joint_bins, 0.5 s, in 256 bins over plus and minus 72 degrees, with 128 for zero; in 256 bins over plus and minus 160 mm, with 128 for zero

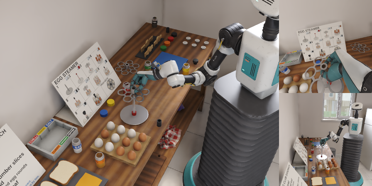R joints -1 20 125 -20 -80 105, 458 -384 196, 72 7 -69, 10 -100 0, 11, tips 15 30 124, 15 65 125, 7 45 63, -11 43 56, -22 42 51. Torso joints 325. Base. Camera 1077 674 1268, -39 -63 -67, -85 53 -1

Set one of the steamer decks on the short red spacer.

123 124 119 122 140 133 0 128 128 128 128 128 128 128 128 128 128 128 128 128 128 128 128 128 128 128
